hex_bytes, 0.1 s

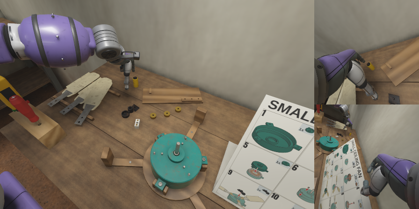R 477 168 55, 0 100 0, -34 0 94, 16, tips 17 25 106, 17 69 108, 6 44 74, -10 40 66. L -111 381 508, 1 100 0, -11 0 -99, 71, tips 15 12 123, 15 -105 124, 6 -43 74, -10 -40 66. Base. Head 32 47. Camera 489, 0 73 68, 100 0 0

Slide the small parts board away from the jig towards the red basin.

800800800800800800D528008008008008008008008008008008008008CB7FB8888027F179E431800800800800800800800800800800800800800800800800800
